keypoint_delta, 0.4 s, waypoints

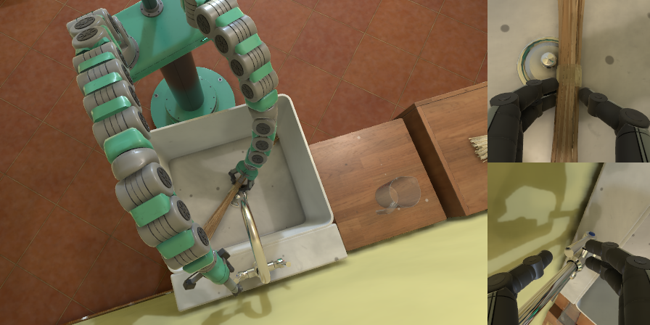R -32 881 -113, 39 84 -39, -54 55 64, 39, tips 0 -28 145, 12 28 147, -12 28 147. L -28 1315 213, -35 85 -39, -83 -9 55, 23, tips 0 20 144, 12 -20 146, -12 -21 146. Camera 1893, 0 97 23, 100 0 0

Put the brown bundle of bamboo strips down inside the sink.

R500500501498503503503498497t500501500i500500500m500501500 L500500501490499506510501493t500508501i500492501m500493501
